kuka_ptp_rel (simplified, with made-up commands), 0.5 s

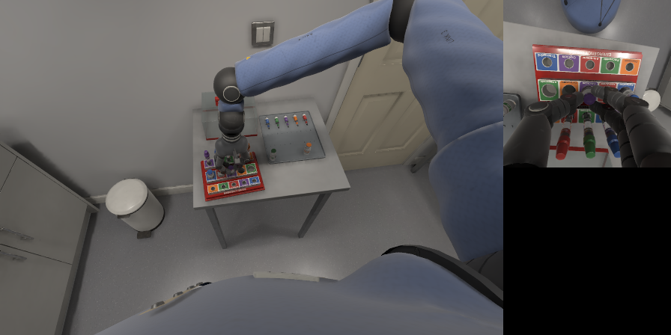R joints 88 23 -113 112 -64 -11 83, 614 -6 924, 0 7 -100, -7 100 7, 9, tips 0 -16 177, 15 16 179, -15 15 178. Torso joints 873. Base. Head -8 57. Camera 127 -15 1675, 53 -7 -84, -14 -99 0

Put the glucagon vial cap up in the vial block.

PTP_REL {A1 0.34, A2 -0.15, A3 -0.44, A4 0.12, A5 0.38, A6 0.12, A7 0.22}
GRIP(18.2)
SET_thumb({thumb_x 0.0, thumb_y -9.6, thumb_z 1.2})
SET_index({index_x 0.0, index_y 7.9, index_z 1.4})
SET_middle({middle_x 0.0, middle_y 8.4, middle_z 1.2})
SET_torso({t1 -1.6})
